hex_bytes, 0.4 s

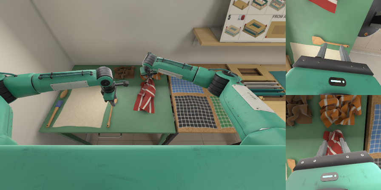R 40 598 588, 0 92 38, 99 -6 14, 44. L -176 574 353, 0 100 -1, 0 -1 -100, 44. Base. Head 0 55. Camera 1505, 0 82 57, 100 0 0

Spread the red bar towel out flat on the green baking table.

6A48786F88C77364DA9A18BF7AA8A580483980299E800800800800800
